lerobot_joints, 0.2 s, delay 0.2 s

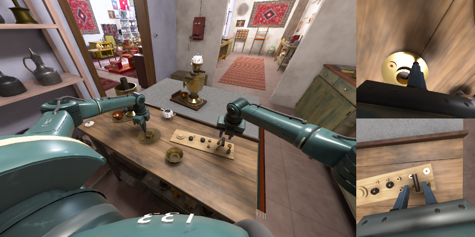R joints 84 -1 -95 56 77 -73 -129, 588 42 110, 25 4 -97, 15 -99 0, 33. L joints 67 65 -82 70 85 -75 -69, 477 498 42, 0 0 -100, 96 28 0, 0. Torso joints 400. Base. Head 30 38. Camera 104 43 550, 68 39 -62, 49 -87 0
{"right_j1.pos": 84.2, "right_j2.pos": -0.7, "right_j3.pos": -95.5, "right_j4.pos": 56.1, "right_j5.pos": 76.6, "right_j6.pos": -72.6, "right_j7.pos": -129.1, "right_grip.pos": 30, "left_j1.pos": 66.9, "left_j2.pos": 65.2, "left_j3.pos": -81.5, "left_j4.pos": 70.2, "left_j5.pos": 84.9, "left_j6.pos": -75.1, "left_j7.pos": -69.0, "left_grip.pos": 0, "t1.pos": 399.9, "forward.pos": 0.0, "left.pos": 0.0, "turn_left.pos": 0.0, "pan.pos": 29.6, "tilt.pos": 38.1}

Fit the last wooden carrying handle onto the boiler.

{"right_j1.pos": 81.4, "right_j2.pos": -2.9, "right_j3.pos": -98.4, "right_j4.pos": 51.3, "right_j5.pos": 76.7, "right_j6.pos": -68.5, "right_j7.pos": -130.1, "right_grip.pos": 30, "left_j1.pos": 70.2, "left_j2.pos": 67.1, "left_j3.pos": -79.9, "left_j4.pos": 73.2, "left_j5.pos": 84.8, "left_j6.pos": -80.0, "left_j7.pos": -68.1, "left_grip.pos": 0, "t1.pos": 400.4, "forward.pos": -0.1, "left.pos": -0.1, "turn_left.pos": 0.0, "pan.pos": 29.6, "tilt.pos": 38.1}
